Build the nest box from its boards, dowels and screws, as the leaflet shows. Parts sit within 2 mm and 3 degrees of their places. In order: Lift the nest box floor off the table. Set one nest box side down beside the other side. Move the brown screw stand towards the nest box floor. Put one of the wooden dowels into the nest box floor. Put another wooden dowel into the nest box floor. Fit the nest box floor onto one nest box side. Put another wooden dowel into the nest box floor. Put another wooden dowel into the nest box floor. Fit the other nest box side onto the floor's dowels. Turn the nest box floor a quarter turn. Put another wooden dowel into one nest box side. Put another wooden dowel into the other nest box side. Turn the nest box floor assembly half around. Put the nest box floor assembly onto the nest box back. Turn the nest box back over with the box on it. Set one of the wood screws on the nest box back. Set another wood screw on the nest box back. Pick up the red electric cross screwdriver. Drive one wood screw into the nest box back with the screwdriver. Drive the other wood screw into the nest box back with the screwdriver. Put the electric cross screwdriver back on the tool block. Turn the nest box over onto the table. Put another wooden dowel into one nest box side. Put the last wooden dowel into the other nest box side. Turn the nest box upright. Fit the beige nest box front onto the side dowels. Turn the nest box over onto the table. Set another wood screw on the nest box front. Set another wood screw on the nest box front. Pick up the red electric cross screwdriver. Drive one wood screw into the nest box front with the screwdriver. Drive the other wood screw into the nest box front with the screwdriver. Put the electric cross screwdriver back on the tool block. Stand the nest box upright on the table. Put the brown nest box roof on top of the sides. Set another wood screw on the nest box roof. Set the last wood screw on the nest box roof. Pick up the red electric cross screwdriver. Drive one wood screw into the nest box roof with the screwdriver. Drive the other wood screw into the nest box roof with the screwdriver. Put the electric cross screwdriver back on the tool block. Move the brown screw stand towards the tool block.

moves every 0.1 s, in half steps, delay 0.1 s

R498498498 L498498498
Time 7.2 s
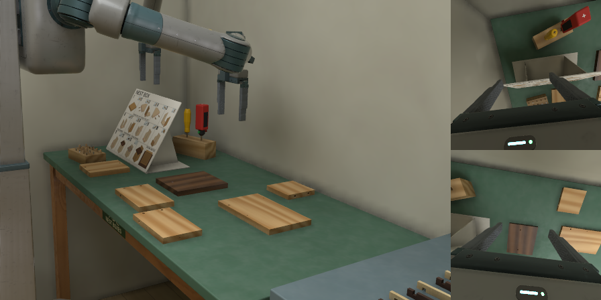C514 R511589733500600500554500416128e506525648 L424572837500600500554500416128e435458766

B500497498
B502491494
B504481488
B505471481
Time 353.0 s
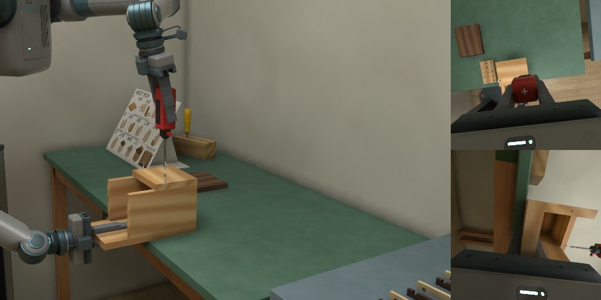C514 R444645604585501552501400500018e317595576 L467566598520597513554500416042e454487674

hold
hold
L497504503
L499514504
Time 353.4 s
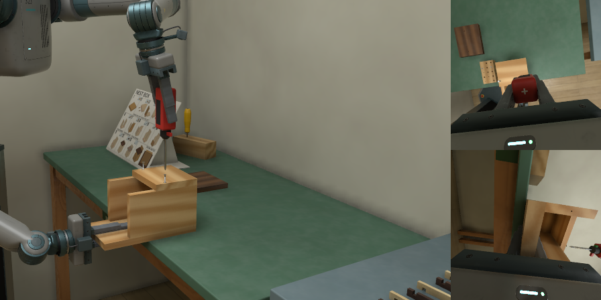C514 R444645604585501552501400500018e317595575 L467566598520597513554500416042e454487674

L499524504
L499528504
L499526504
L497526505
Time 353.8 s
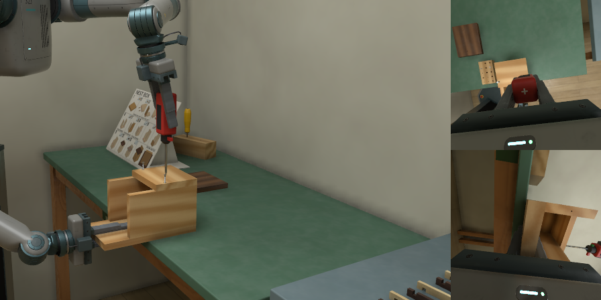C514 R444645604585500552500400500018e317595576 L468570598520597513554500416042e454489674

L497530505
L497536505
L497542507
L500546508
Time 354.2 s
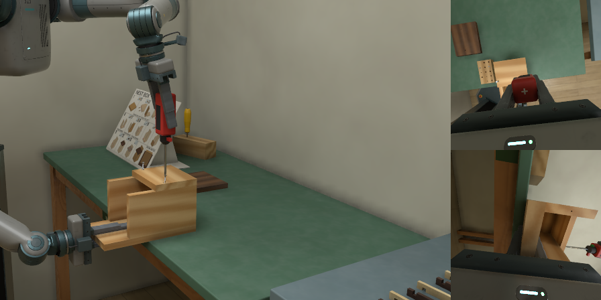C514 R444645604586500552500400500018e318595576 L467570598520597511554499416042e454490674

L504554507
L505558503
R500494500500498498500
hold
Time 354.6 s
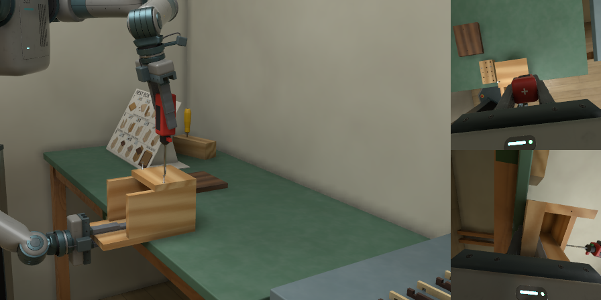C514 R443645604586500551500400499018e318595577 L467570598520597513554500416042e454491673

L504556507
hold
hold
hold
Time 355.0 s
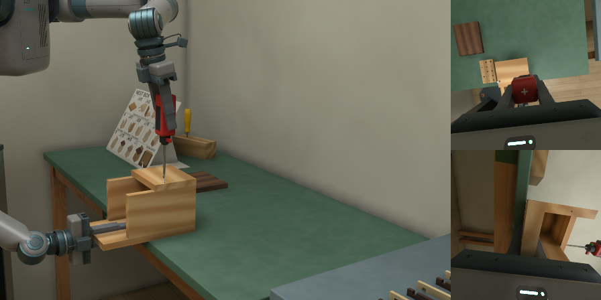C514 R443645604586500552500400499018e318595576 L467571599519597514554501416042e454492673

hold
hold
L506534507
L506518507
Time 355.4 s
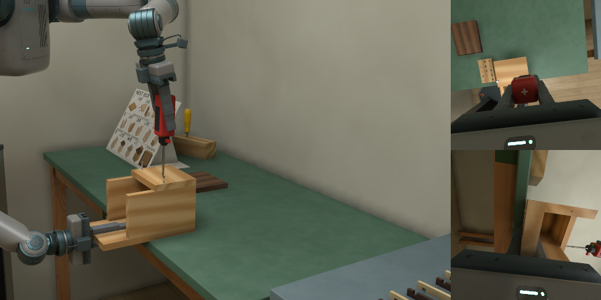C514 R443645604585500552501400499018e318595576 L467571598518598512554501416042e454492673

L505504505
L505488505
R502494502 L503472503e501476506
L499460504e501472504
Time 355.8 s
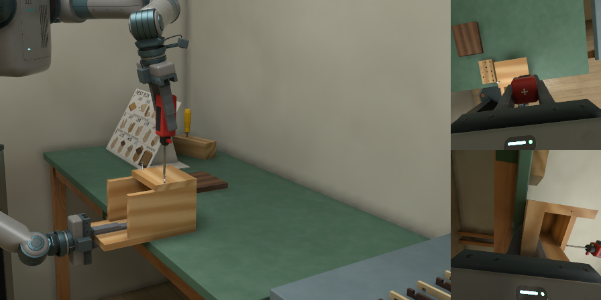C514 R444645603585501552501400500018e317595575 L468571598519597513554501416042e454491674

L495460503e498472500
Re505500505
hold
hold
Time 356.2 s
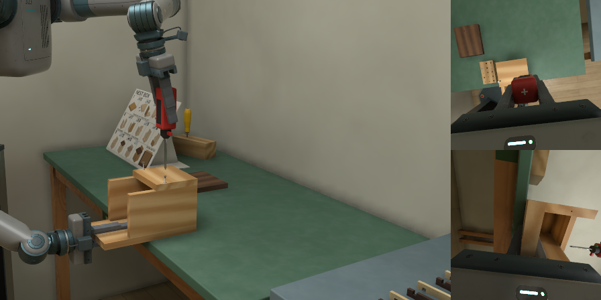C514 R444645604586501552501400501018e317595576 L468566599520597513554500416042e454487674

hold
hold
hold
L495506503
L494516501
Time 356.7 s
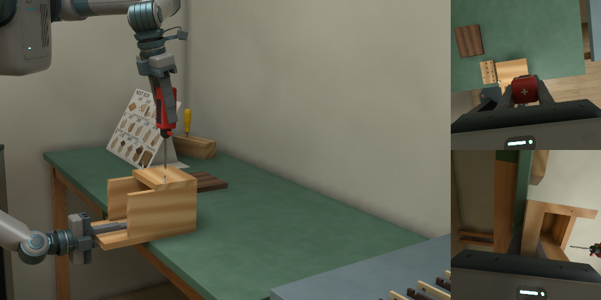C514 R444645603585501552501400500018e317595576 L468567599520597513554500416042e454487674

L492526500
L492528500
L492528500
L492526500
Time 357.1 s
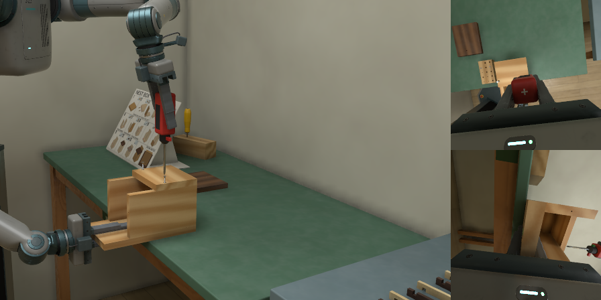C514 R444645603585501552500400500018e317595576 L467571598520597513554500416042e454490673

L494522501
L497528503
L497534503
L498540502
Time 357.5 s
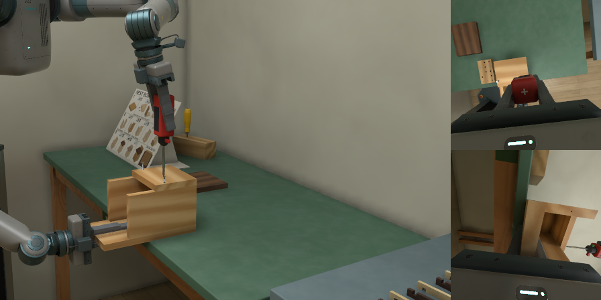C514 R444645604586500552500400499018e318595577 L466571598520597513554500416042e454491673

L499546504
L501552504
L501554504
hold
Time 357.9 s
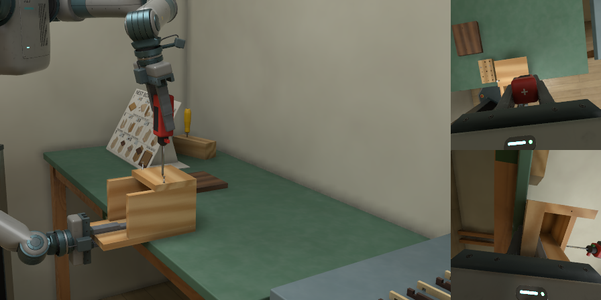C514 R443645604586500551500400499018e318595577 L466571598520597513554501416042e453491672

hold
hold
hold
hold
